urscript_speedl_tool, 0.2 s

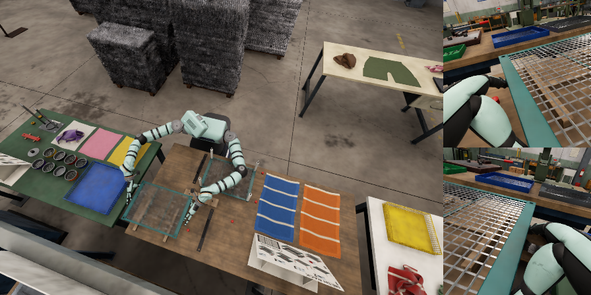R -554 1259 395, 52 82 -25, -39 -3 -92, 81, tips 12 -31 89, 18 108 93, 4 132 83. L -201 1260 281, -56 82 10, 21 3 98, 81, tips 13 31 89, 18 -106 95, 4 -129 85. Base. Camera 2125, 2 85 53, 100 -2 0

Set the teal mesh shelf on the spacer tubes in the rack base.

speedl(in_tool([0.003, -0.083, -0.020, 0.00, 0.00, 0.00]), a=5) # right
rq_move(0) # right
set_thumb([0.000, 0.000, 0.000]) # right
set_index([0.000, 0.000, 0.000]) # right
set_middle([0.000, 0.000, 0.000]) # right
speedl(in_tool([0.006, 0.085, -0.023, 0.00, 0.00, 0.00]), a=5) # left
rq_move(0) # left
set_thumb([0.000, 0.000, 0.000]) # left
set_index([0.000, 0.000, 0.000]) # left
set_middle([0.000, 0.000, 0.000]) # left
set_base([0.000, 0.000, 0.00])
